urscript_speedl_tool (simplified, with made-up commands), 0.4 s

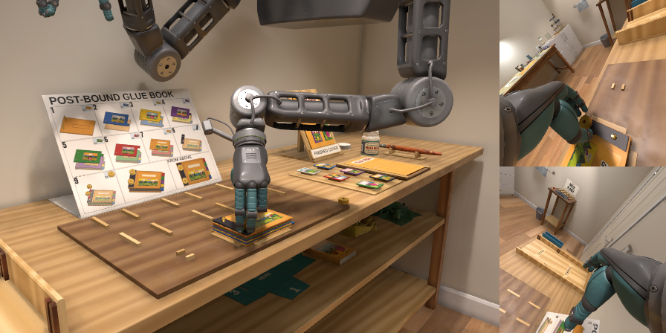R -331 -100 830, 0 100 0, -69 0 -73, 96, tips 15 -12 123, 21 106 124, 4 106 125, -13 107 122. L -10 279 698, -1 100 1, -11 -1 99, 34, tips 15 -22 124, 24 -71 125, 6 -71 126, -10 -40 66. Base. Camera 333, 0 24 97, 100 0 0

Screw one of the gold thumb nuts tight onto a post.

right: speedl(in_tool([0.000, 0.000, 0.000, 0.00, 0.00, 0.00]), a=5)
right: rq_move(0)
right: set_thumb([0.000, 0.000, 0.000])
right: set_index([0.000, 0.000, 0.000])
right: set_middle([0.000, 0.000, 0.000])
right: set_ring([0.000, 0.000, 0.000])
left: speedl(in_tool([-0.001, -0.001, 0.005, 0.00, 0.00, -0.46]), a=5)
left: rq_move(163)
left: set_thumb([0.000, 0.000, 0.000])
left: set_index([0.000, 0.000, 0.000])
left: set_middle([0.000, 0.000, 0.000])
left: set_ring([0.000, 0.000, 0.000])
set_base([0.000, 0.000, 0.000])
